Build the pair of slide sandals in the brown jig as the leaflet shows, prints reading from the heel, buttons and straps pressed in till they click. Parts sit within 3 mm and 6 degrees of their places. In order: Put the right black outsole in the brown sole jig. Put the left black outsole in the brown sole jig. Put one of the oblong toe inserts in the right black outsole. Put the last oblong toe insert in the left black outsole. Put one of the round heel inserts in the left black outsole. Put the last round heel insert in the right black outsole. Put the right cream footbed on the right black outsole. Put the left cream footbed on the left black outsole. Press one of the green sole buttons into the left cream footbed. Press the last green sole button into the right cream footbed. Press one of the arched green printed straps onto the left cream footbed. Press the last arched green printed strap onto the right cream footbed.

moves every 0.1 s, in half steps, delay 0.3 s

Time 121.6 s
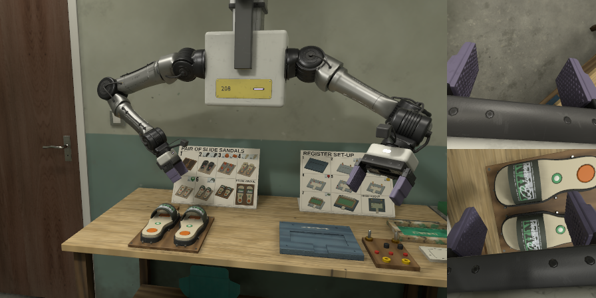C511 R459589571557582492485500401094e380506617 L582557423446577466447500585094e646523511

hold
hold
hold
hold
hold
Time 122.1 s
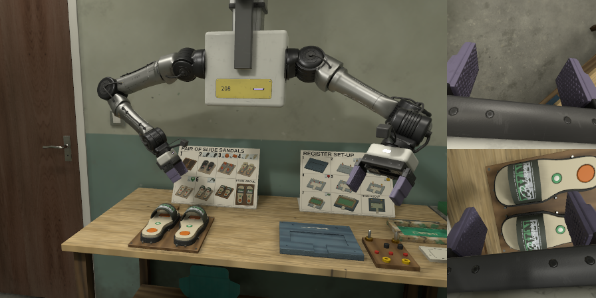C511 R459589571557582492485500401094e380506617 L582557423446577466447500585094e646523511

done
